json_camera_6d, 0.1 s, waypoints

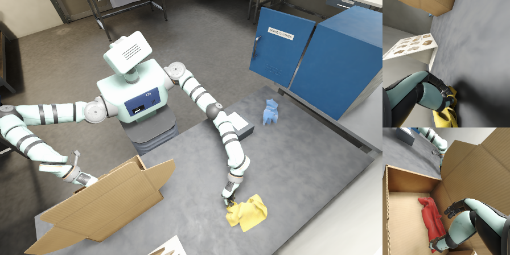R -382 251 794, 8 61 79, 91 27 -30, 59, tips 13 3 105, 18 75 105, 3 75 105. L 184 334 858, 37 80 48, 75 -56 36, 0, tips 13 -35 103, 17 -45 105, 4 -46 104. Base. Camera 925, -7 -60 -79
{"right": {"position": [-0.382, 0.251, 0.794], "rotation": [0.398, -0.747, 0.533, 0.914, 0.273, -0.299], "gripper": 0.059, "thumb": [0.013, 0.003, 0.105], "index": [0.018, 0.075, 0.105], "middle": [0.003, 0.075, 0.105]}, "left": {"position": [0.184, 0.334, 0.858], "rotation": [-0.554, -0.230, 0.800, 0.748, -0.560, 0.356], "gripper": 0.000, "thumb": [0.013, -0.035, 0.103], "index": [0.017, -0.045, 0.105], "middle": [0.004, -0.046, 0.104]}, "base": [0.000, 0.000, 0.000]}

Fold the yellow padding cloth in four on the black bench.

{"right": {"position": [-0.382, 0.250, 0.794], "rotation": [0.395, -0.745, 0.538, 0.915, 0.269, -0.300], "gripper": 0.059, "thumb": [0.013, 0.003, 0.105], "index": [0.018, 0.075, 0.106], "middle": [0.003, 0.075, 0.106]}, "left": {"position": [0.181, 0.320, 0.854], "rotation": [-0.554, -0.231, 0.800, 0.749, -0.558, 0.358], "gripper": 0.000, "thumb": [0.014, -0.040, 0.101], "index": [0.017, -0.040, 0.103], "middle": [0.004, -0.046, 0.104]}, "base": [0.000, 0.000, 0.000]}
